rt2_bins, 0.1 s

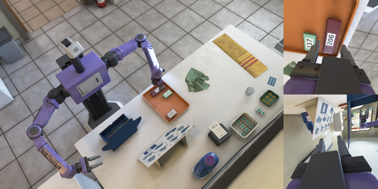R 615 -266 184, 29 94 -17, -96 29 -1, 39. L 399 429 82, 0 1 -100, -100 -2 0, 64. Base. Camera 1125 -175 1637, -42 26 -87, 63 77 -8

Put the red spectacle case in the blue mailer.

0 128 128 128 128 128 128 148 128 128 120 128 128 128 81 128 128 128
